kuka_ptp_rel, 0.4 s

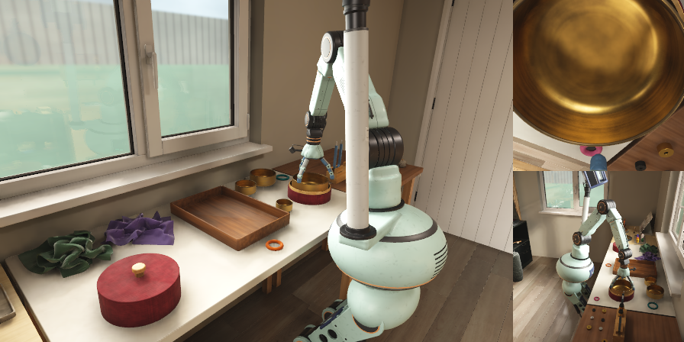R joints 34 28 116 9 30 46, 346 -244 93, -1 1 -100, 5 -100 -1, 142, tips 0 -92 140, 80 47 140, -80 46 140. Torso joints 274. Base. Camera -409 924 586, 64 -69 -33, -73 -69 2

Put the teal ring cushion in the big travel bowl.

PTP_REL {A1 0.28, A2 0.03, A3 -5.54, A4 -0.53, A5 5.74, A6 4.26}
SET_thumb({thumb_x 0.0, thumb_y 2.8, thumb_z 2.5})
SET_index({index_x -4.5, index_y -2.5, index_z 2.9})
SET_middle({middle_x 3.1, middle_y -2.1, middle_z 2.9})
